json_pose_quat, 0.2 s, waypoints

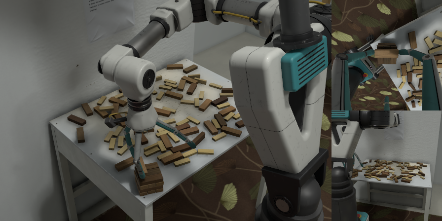R 391 101 90, -3 -6 -100, 51 -86 4, 139, tips 0 -45 199, 38 22 199, -119 69 177. Base. Camera -222 681 881, 55 -59 -59, -73 -69 1
{"arm": {"position": [0.391, 0.101, 0.090], "rotation": [0.025, 0.964, 0.263, -0.024], "gripper": 0.139, "thumb": [0.000, -0.045, 0.199], "index": [0.038, 0.022, 0.199], "middle": [-0.119, 0.069, 0.177]}, "base": [0.000, 0.000, 0.000]}

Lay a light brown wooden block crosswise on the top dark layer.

{"arm": {"position": [0.392, 0.100, 0.080], "gripper": 0.124, "thumb": [0.000, -0.042, 0.198], "index": [0.035, 0.018, 0.199]}}
